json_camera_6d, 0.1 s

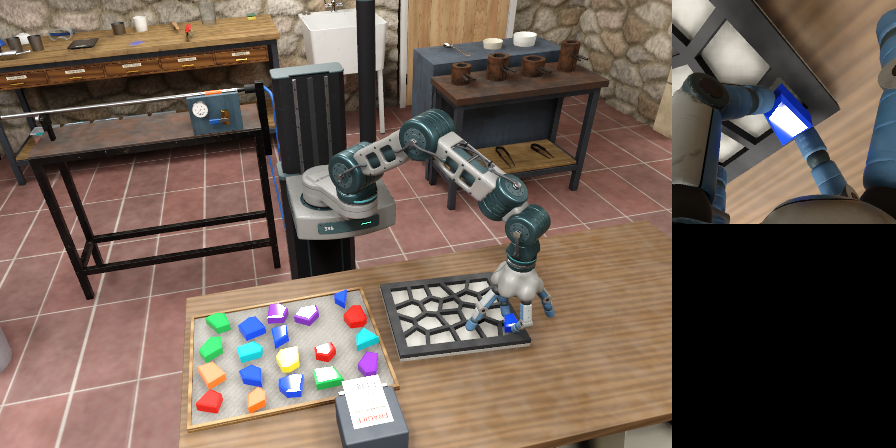R 406 220 1215, 5 83 55, 18 54 -83, 31, tips 0 -23 156, 97 0 156, 0 27 157, -98 0 156. Base. Camera 1729, -5 -83 -55
{"arm": {"position": [0.406, 0.220, 1.215], "rotation": [0.982, -0.142, 0.121, 0.179, 0.535, -0.825], "gripper": 0.031, "thumb": [0.000, -0.023, 0.156], "index": [0.097, 0.000, 0.156], "middle": [0.000, 0.027, 0.157], "ring": [-0.098, 0.000, 0.156]}, "base": [0.000, 0.000, 0.000]}

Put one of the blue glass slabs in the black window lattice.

{"arm": {"position": [0.405, 0.220, 1.217], "rotation": [0.982, -0.143, 0.121, 0.179, 0.535, -0.826], "gripper": 0.016, "thumb": [0.000, -0.004, 0.147], "index": [0.097, 0.000, 0.156], "middle": [0.000, -0.002, 0.141], "ring": [-0.097, 0.000, 0.156]}, "base": [0.000, 0.000, 0.000]}
